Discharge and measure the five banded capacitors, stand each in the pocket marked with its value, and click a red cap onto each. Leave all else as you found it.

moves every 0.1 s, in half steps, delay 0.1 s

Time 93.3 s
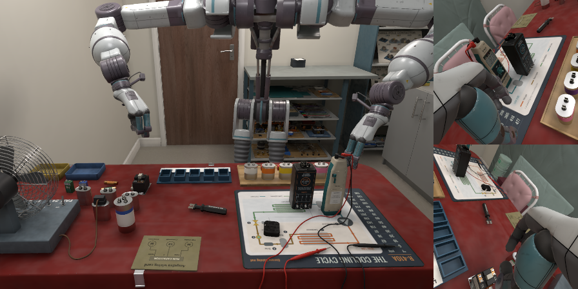C523 R433597499500600500560500420009t524537633i526580636m508554593e383501617 L622615488495600505560499580043t521474653i534410655m509410654e722500559

R445504574500492500500 L438508541496458495500
R439506586500492500500 L423508540496454495500
R435506594500490500500 L404510539495450494500e463626448
R433508595502490499500 L394512535495450494500e441652432
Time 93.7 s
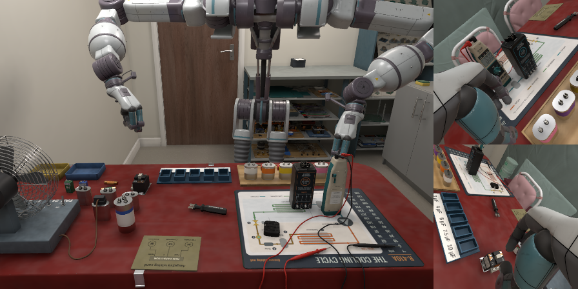C523 R422598515499600499565500424009t524537633i526580636m508554593e384491629 L609617496496600502534499594043t521474653i534410655m509410654e720510555

R436508585502492499500 L396510531497454492500e424662429
R446506571502492499500 L410510523500462493500
R461506554503494500500 L432512519501472494500
R475502534 L457506512499482496500
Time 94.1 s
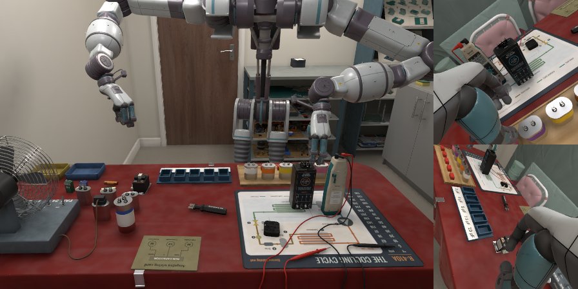C523 R410600531500600499570499428009t524537633i526580636m508554593e387482640 L590619502498600500504500600043t521474653i534410655m509410654e707539543

R489500516 L480504507
L494502502500498497500
R500500500
hold
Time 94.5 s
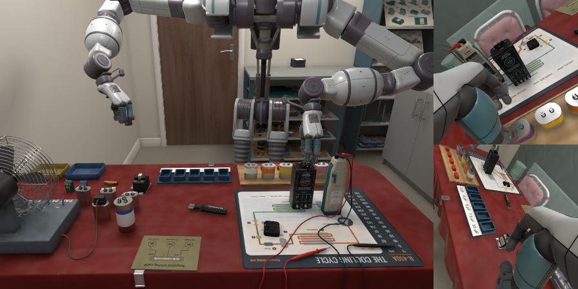C523 R408599534500600500570500428009t524537633i526580636m508554593e388480642 L586619503500600499498501600043t521474653i534410655m509410654e701550540

R500502500500498500500 L501502502
R500500500 L500512510
R500500500500500500500 L498524521
L498538524
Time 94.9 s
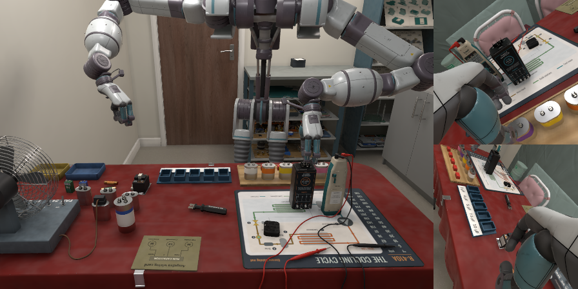C523 R408600534500600500570500429009t524537633i526580636m508554593e388480642 L586621504500600499499501600043t521474653i534410655m509409654e701550540

L499546518
L498544511e494514505
L499534506
L500520500
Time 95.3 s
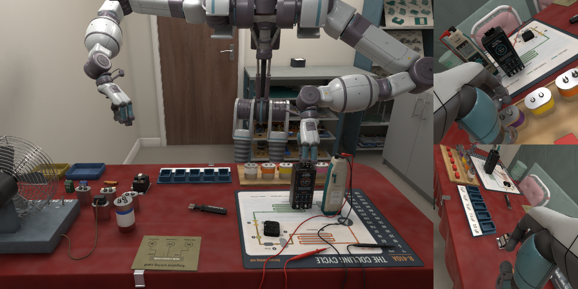C523 R408600534500600500570500429009t524537633i526580636m508554593e388480642 L586629507500600500499500600043t521474653i534410655m509410654e699554543

hold
hold
hold
Lt500497500i500504500m500503500
Lt500495500i500505500m500504500
